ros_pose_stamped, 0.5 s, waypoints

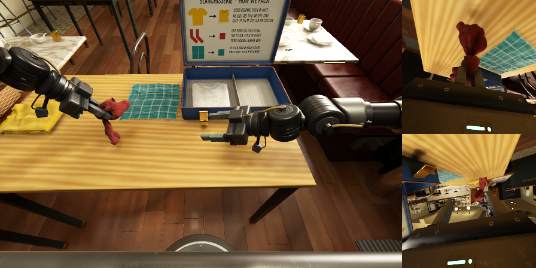R 471 -25 152, 28 87 -40, -95 30 -3, 75. L 516 302 161, 17 -50 -85, 95 32 0, 12. Base. Head 0 52. Camera 125 1 558, 61 0 -79, 0 -100 0
right_pose: {position: {x: 0.4711, y: -0.0251, z: 0.1524}, orientation: {x: -0.504, y: 0.668, z: 0.314, w: 0.448}}
right_gripper: {position: 0.0752}
left_pose: {position: {x: 0.5159, y: 0.3017, z: 0.1612}, orientation: {x: 0.558, y: 0.783, z: -0.161, w: 0.222}}
left_gripper: {position: 0.0119}
base: {forward: 0.0000, left: 0.0000, turn_left: 0.000}
head: {pan: 0.001, tilt: 0.909}

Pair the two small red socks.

right_pose: {position: {x: 0.4679, y: 0.0740, z: 0.1418}, orientation: {x: -0.418, y: 0.685, z: 0.297, w: 0.517}}
right_gripper: {position: 0.0583}
left_pose: {position: {x: 0.5237, y: 0.2638, z: 0.1759}, orientation: {x: 0.425, y: 0.863, z: -0.123, w: 0.244}}
left_gripper: {position: 0.0061}
